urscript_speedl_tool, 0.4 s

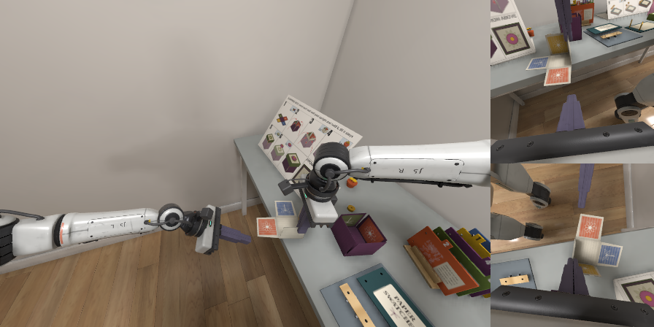R 170 468 244, -1 100 -2, 1 2 100, 0. L 3 554 248, 79 62 4, 5 0 -100, 0. Base. Camera 1314, 0 65 76, 100 0 0

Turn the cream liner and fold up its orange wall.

speedl(in_tool([-0.004, 0.001, -0.001, 0.00, 0.00, -0.10]), a=5) # right
rq_move(255) # right
speedl(in_tool([0.000, 0.000, 0.000, 0.00, 0.00, 0.00]), a=5) # left
rq_move(255) # left
set_base([0.000, 0.000, 0.000])
